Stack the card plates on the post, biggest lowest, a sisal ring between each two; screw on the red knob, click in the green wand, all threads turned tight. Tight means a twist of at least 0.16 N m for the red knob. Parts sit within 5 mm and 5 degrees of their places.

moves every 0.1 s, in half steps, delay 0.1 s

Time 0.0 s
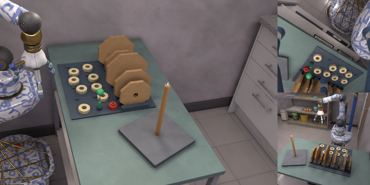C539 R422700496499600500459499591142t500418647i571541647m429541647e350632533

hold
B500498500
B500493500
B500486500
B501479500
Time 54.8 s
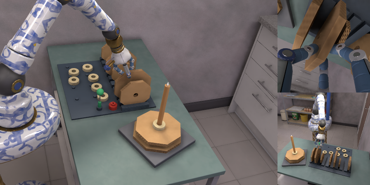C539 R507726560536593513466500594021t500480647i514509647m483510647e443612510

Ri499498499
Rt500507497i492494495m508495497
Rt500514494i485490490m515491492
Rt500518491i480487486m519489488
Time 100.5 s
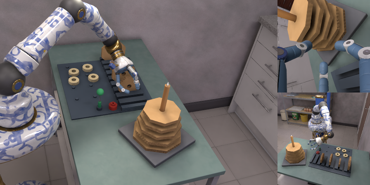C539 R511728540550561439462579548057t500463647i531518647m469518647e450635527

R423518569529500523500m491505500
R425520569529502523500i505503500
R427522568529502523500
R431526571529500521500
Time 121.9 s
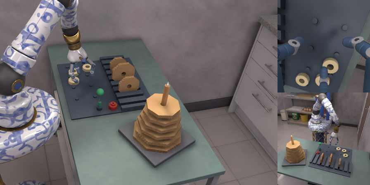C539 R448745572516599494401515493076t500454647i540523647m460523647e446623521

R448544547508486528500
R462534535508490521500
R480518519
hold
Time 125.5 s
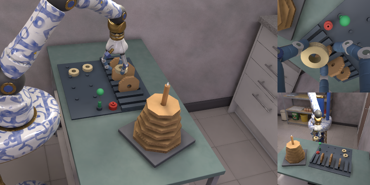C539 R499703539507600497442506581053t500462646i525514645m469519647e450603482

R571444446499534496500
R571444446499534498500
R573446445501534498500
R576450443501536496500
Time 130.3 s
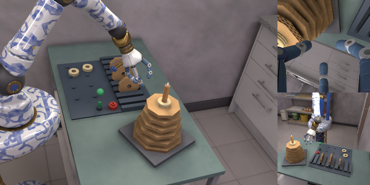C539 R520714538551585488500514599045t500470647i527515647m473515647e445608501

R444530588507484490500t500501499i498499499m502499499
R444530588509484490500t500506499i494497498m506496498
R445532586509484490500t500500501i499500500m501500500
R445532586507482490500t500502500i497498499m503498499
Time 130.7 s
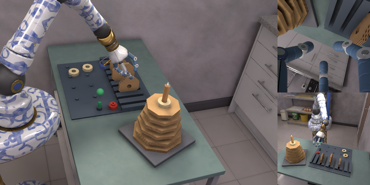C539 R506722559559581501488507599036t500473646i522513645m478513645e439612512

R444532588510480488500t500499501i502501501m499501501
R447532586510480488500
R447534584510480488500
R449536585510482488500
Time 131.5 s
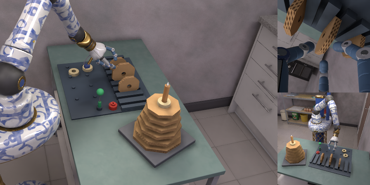C539 R486735590566571524466500594039t500472647i524514646m477514646e426625531

hold
hold
hold
hold
R512510502
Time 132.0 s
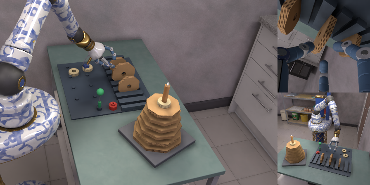C539 R486735591566571524466500594039t500472647i524514646m477514646e426625531

R523522507t500503500i498499500m502499500
R529528509t500506500i496498500m504498500
R529528509
R525526508t500506500i496498500m504498500
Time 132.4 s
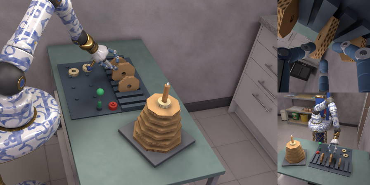C539 R492740593566571524466500594031t500477647i521512646m480512646e429631534

R519520506502502501500t500506500i496498500m504497500
R511510503t500506500i496498500m504497500
R502504501500500500500t500506500i496498500m504497500
R500500500t500500499i496497500m500499500
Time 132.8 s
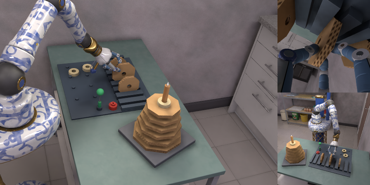C539 R494743594567571523467500594022t500483648i517511647m483511647e431634536

R500500500i496497500m499500500
Ri495496499
Ri495496500
Ri499498499m502499499
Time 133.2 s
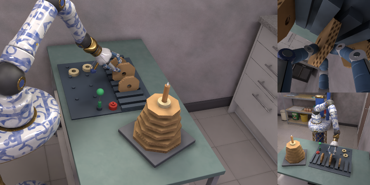C539 R494743594566571524467500594022t500480647i514509648m482510647e431634536

Rt500508497i492494495m510494495
Rt500514494i485490490m517490491
Rt500517492i481488487m518489489
Ri485488490m512490492
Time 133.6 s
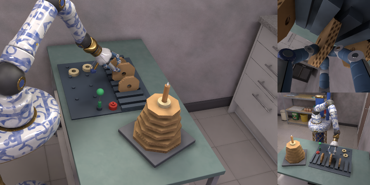C539 R494743594566571523467500594010t500482646i506508644m492508643e431634536

Rt500518491i490488492m508490494
R500496500t500516492i488489491m511490492
R500474500
R500450500498500499500
R501434496489498497500
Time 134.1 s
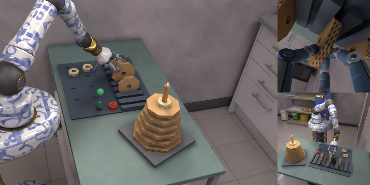C539 R494738594567571523467501594009t500482646i506507643m493508643e431630533

R505426491478498491500
R510426482472500489500
R514428473468500488500
R518430462464500487500
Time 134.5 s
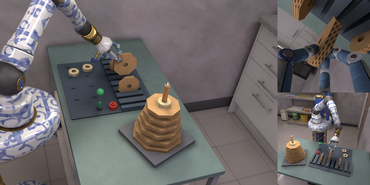C539 R496723591571569512466518592009t500482646i505508643m493507643e431623528

R522434454465500485500
R526438447465500485500
R528442442465500485500
R531442438467500486500
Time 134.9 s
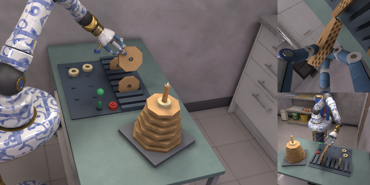C539 R502709580578562495469545584009t500482646i505508643m493507643e430617524

R532444436467500486500
R532446435465500485500
R533448433464500487500
R533448431464500487500
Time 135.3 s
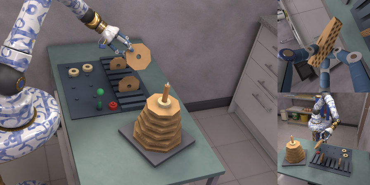C539 R509696565585550482475568568009t500482646i505508643m493507643e429613519

R534450429467500486500
R534452429467500486500
R534454429465500485500
R534460429465500485500
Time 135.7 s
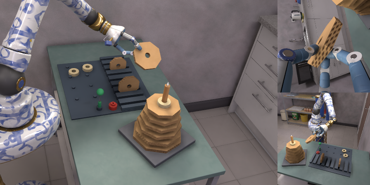C539 R518684547590532470484588545009t500482646i505508643m493507643e429609515

R534464429467500486500
R532472428467500486500
R533482426465500485500i490488492
R531498424465500485500
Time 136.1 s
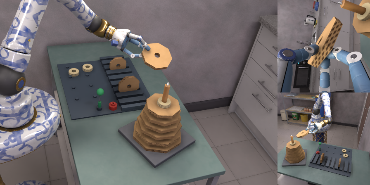C539 R526677531593513465494598521009t500482646i505508643m493507643e430609514

R530512421467500486500
R527520433474500490500
R519524449481500492500
R509516471
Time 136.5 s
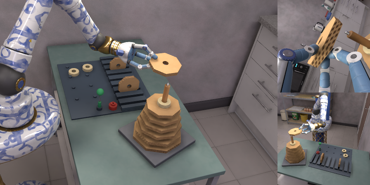C539 R532679518593499464502600502009t500482646i505507643m493507643e435614518

R502504492496500499500
hold
R500500500
R501502496
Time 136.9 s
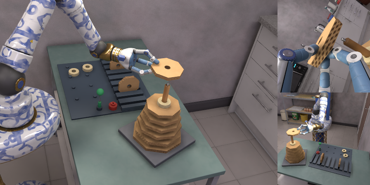C539 R533681516593497464503600499009t500482646i505507643m493507643e436615518

R505512483501502502500
R511522470501500504500
R515526465501500504500
R512526466501500504500
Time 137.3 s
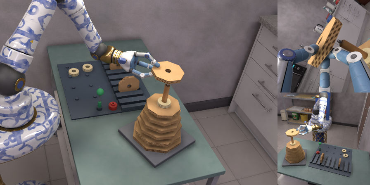C539 R535685510593499464501600499009t500482646i505507643m493507643e438616518

R506528479
R502528492
R500526500
R498522501t500513494i492491494m508493495
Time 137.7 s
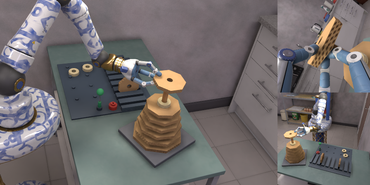C539 R536690508593500464500600499009t500482646i505507643m493507643e441619520

R495516503t500504498i497497498m503497498
R493512504t500499500i501500500m499500500
R495510503t500499500i501501500m499501500
R501510498t500499500i502501500m498501500
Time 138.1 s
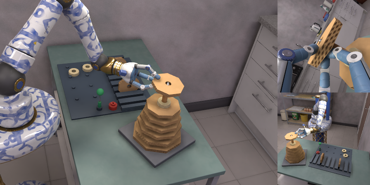C539 R535694508593500464499600499013t500480647i507508644m492508643e442621522

R503512497t500498500i502501500m498501500
R502514499501500502500t500495500i508503501m493503501
R500518500504500507500t500491500i515506502m488505503
R500524500508500515500t500494500i514505502m488504503
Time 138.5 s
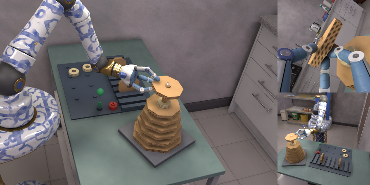C539 R535698508593503464497600500025t500474647i514511645m485511644e443623522

R502528499510500522500i510503502m491503502
R505532497510500524500i505501501m494502501
R503534497511500524500i503500501
R502532499511500524500
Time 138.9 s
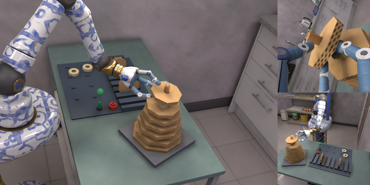C539 R536705507591521464480598508040t500471647i524514646m476514646e444620518

R502526499508500521500
R502520499507500517500
R502512499
hold
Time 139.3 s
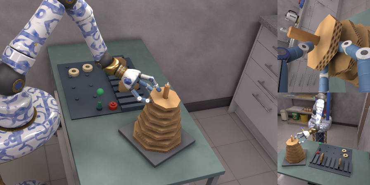C539 R536710507588534466469594513041t500471647i524514647m476515646e446618515

R500500500
hold
R496500501
R476498510
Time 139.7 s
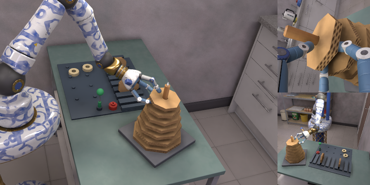C539 R536711507588534466468594513041t500471647i524514647m476515646e446618515

R457494518499500502500
R451494523498494506500
R453500523497490510500
R451506537493482517500
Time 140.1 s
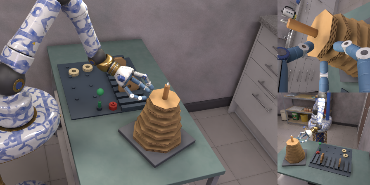C539 R526710512588537469464593510041t500471647i524514647m476515646e440614515

R447512551489476522500
R447518559491474524500
R449522564490474526500t500498500i503501500m497501500
R453524567490474526500t500492500i507504500m493504500
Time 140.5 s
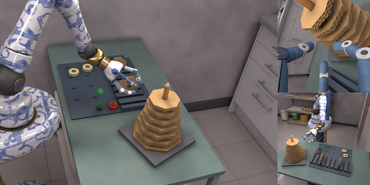C539 R514714525584550482448585494042t500471647i525514647m475515646e434610513

R452524569491472524500t500487500i512507500m488506500
R451526571491472524500t500485500i513508500m487507500
R453528572490474526500
R455528572490474526500
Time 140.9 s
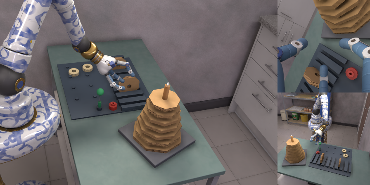C539 R501722542575566495435571473074t500454647i539522647m461522646e432609513

R455528572490472526500
R455530572492472525500
R457530573492474525500
R459530573490474526500
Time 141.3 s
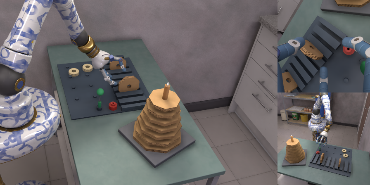C539 R492728557563578502431557456076t500454647i540523647m460523646e433611515

R459530573490472526500
R459530573491472524500
R458530575491472524500
R459532573492472527500
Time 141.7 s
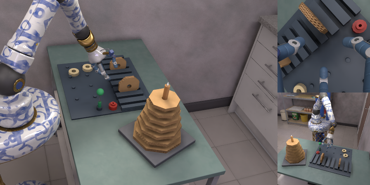C539 R480736575544589506433537435076t500454647i540523647m460523646e440617519

R459532573492472527500
R459532573491472524500
R458532575491472524500
R460532576490472526500
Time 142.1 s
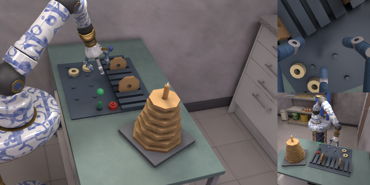C539 R471743590527596506442522422076t500454647i540523647m460523646e449630524

R461532574492474527500
R458534575492474525500
R459532573491472522500
R467528561494476519500
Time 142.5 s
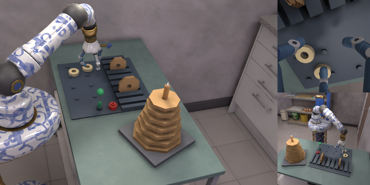C539 R460751608506600500459503409076t500454647i540523647m460523646e452650533

R474520544495484515500
R487510523498492508500
hold
hold
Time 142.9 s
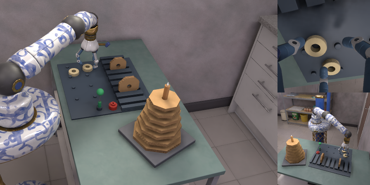C539 R457753612501600499464499407076t500454647i540523647m460523646e450660537

R500498500
R499502502
R500520500
R500538500t500503500i498498500m502499500
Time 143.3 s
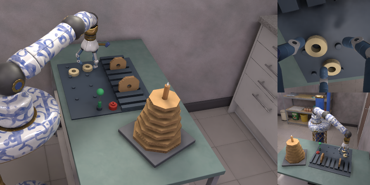C539 R457755612501600499463499407076t500454647i540523647m460523646e450661537

R499542502t500509500i493496500m507496500
R502536501t500502500i497498500m502499500
R501522498t500505499i493496499m507496499
Rt500504500i497498500m503498500
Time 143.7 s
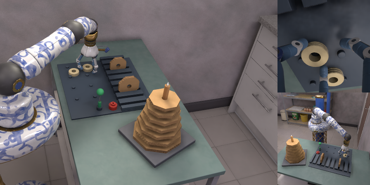C539 R457762613501600499463499407063t500460646i534519646m466520646e449667538

R500500500t500505500i496498500m504498500
Rt500501500m501499500
R500498500t500503499i495497499m506496499
R501482498t500506498i493496498m509494498
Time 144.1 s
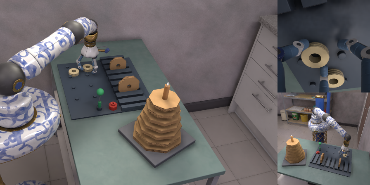C539 R457762613501600499463500407059t500461647i531518646m467520646e449667539

R504464495502504501500m508494498
R517454478502516501500t500508498i494497498m508493498
R531450459502526501500i496498499m507492498
R545446442502532501500m507491498
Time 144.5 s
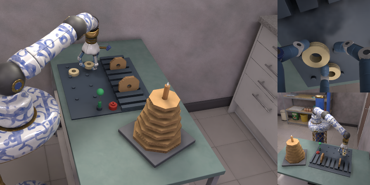C539 R461753608501600501453501412051t500463646i523514644m470521646e454656534

R549444435502536501500t500507499m506491498
R552442432502538501500
R555440429500538500500
R557440427500536500500
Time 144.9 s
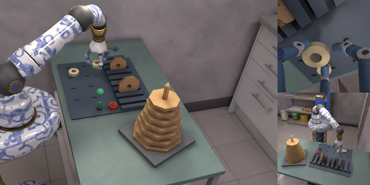C539 R474739591502600503428503431051t500463647i522513644m470520646e460639521

R557440429502536501500
R557440429502536501500m506490498
R555442429500536500500
R555442429500536500500
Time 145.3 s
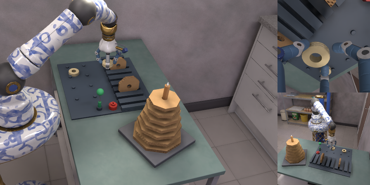C539 R487726576503600504411505454051t500462647i522513644m469520646e463626507

R557440429502534499500
R557440427502534499500
R557442427500534500500
R557442429500534500500
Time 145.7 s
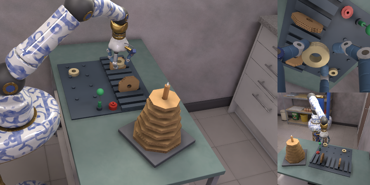C539 R499714562505600505403506476051t500462647i522513644m469520646e461616494

R557442429502534501500
R557442427502534501500m505490498
R557442427501532498500
R557444429501532498500
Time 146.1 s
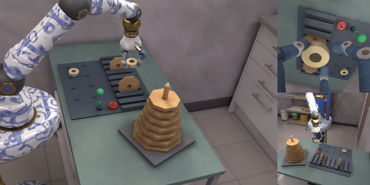C539 R513700545507600505400507504051t500462647i522513644m468519646e459610484

R557446427502532501500
R560448426502532501500
R558450426502532499500
R557454423502534499500
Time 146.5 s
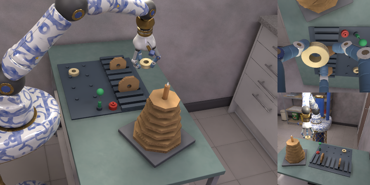C539 R525690531508600506404507526051t500462647i522513644m468519646e458608477

R558458419500534500500
R560466418500534500500
R558474419502534499500
R547484428502530499500
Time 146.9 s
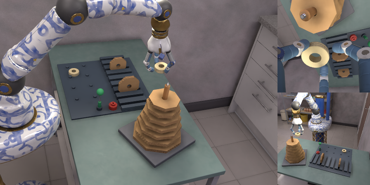C539 R539682513510599505414506551051t500462647i522513644m468519646e461609472

R533490445501522498500
R519496472501512498500
hold
R500500500
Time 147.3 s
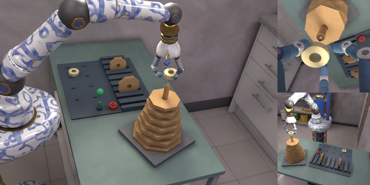C539 R544681506511599504420506560051t500462647i522513644m468519646e463610470

hold
R499502498
R494508486
R489516474
R490524478
